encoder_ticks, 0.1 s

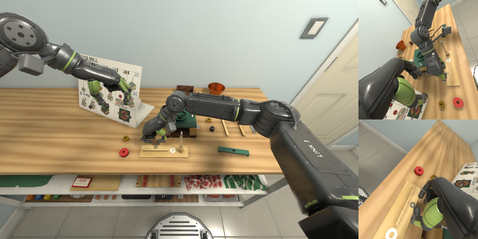R joints 82 13 -90 88 99 -57 -19, 410 106 37, -11 -4 -99, -1 100 -4, 12, tips 17 28 106, 18 66 108, 7 43 74, -10 40 65, -22 39 60. L joints 102 63 -76 106 114 -76 -17, 430 211 243, 0 -1 -100, -43 90 0, 44, tips 15 -17 124, 24 -76 125, 7 -77 126, -10 -40 66, -21 -39 59. Torso joints 410. Base. Head 0 46. Camera 104 2 501, 70 0 -72, 0 -100 0
2982,2193,1029,3045,3176,1405,1835,12,17,28,106,18,66,108,7,43,74,-10,40,65,-22,39,60,3211,2766,1179,3259,3348,1182,1851,44,15,-17,124,24,-76,125,7,-77,126,-10,-40,66,-21,-39,59,410,0,0,2048,2049,2568

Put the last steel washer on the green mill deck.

2954,2171,1063,2974,3248,1355,1707,12,17,28,106,18,67,108,7,44,75,-10,40,66,-21,39,60,3211,2766,1179,3259,3348,1182,1851,44,15,-17,124,24,-77,125,7,-77,125,-10,-40,66,-21,-39,59,410,0,0,2048,2050,2568
